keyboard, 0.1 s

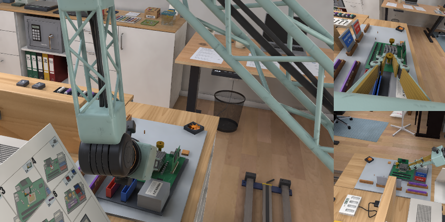R -16 593 846, 22 59 78, 96 0 -27, 24. Base. Camera 682, 3 45 89, 100 -7 0

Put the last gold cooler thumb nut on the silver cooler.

> f1 x24
